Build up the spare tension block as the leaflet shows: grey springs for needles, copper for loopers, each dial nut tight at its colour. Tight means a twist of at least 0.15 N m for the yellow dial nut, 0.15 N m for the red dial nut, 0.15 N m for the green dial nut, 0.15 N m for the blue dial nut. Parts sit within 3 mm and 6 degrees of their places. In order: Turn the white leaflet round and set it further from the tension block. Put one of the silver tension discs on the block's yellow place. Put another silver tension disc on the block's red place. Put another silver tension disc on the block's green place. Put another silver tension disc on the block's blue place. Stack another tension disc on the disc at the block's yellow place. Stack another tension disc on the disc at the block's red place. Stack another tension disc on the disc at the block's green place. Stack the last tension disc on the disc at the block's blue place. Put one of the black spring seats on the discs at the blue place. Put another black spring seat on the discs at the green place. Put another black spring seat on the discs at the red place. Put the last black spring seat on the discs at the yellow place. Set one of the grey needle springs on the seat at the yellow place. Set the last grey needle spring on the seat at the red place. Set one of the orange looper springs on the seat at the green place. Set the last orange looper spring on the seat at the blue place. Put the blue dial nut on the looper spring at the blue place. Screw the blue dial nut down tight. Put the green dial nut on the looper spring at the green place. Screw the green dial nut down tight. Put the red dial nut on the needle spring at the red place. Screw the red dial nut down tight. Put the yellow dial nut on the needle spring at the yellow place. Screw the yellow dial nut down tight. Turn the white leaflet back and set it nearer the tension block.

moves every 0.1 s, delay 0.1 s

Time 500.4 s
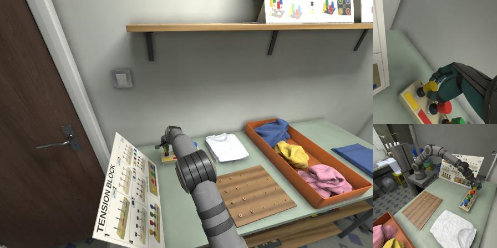C534 R474647414498600505468494595019t509524604i521555605m505557605e505577316

R501498501501550499500t508523491i497489496m499488495
R501498501501555499500
R501497502501556499500t510523491
R501498501502543499500
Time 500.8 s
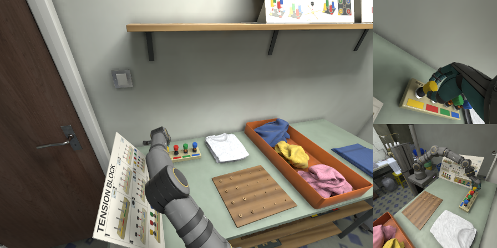C534 R475647414500600505515495599019t509524604i521555605m506557605e489587311

R500498500
R500498499501510499500t512525491i498489497m499491497
hold
hold
